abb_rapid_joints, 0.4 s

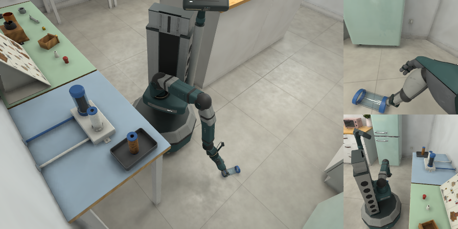R joints -66 72 95 -35 47, 281 577 189, -27 48 -84, 87 50 0, 80, tips 15 -1 125, 21 94 125, 4 94 126. Torso joints 139. Base. Camera 1016 343 1566, -60 -15 -78, -32 95 6
MoveAbsJ [-65.8,71.9,95.1,-35.1,47.4], vmax, fine, tool0;
g_MoveTo 80.2;
Set_thumb [15.4,-1.0,124.7];
Set_index [21.1,94.5,125.2];
Set_middle [4.0,94.0,125.5];
Set_torso [139.3];
Set_base [0.0,0.0,0.0];

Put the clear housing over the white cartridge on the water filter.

MoveAbsJ [-65.8,70.5,96.2,-34.8,47.5], vmax, fine, tool0;
Set_thumb [15.5,-0.9,124.7];
Set_index [21.0,94.7,125.0];
Set_torso [98.3];
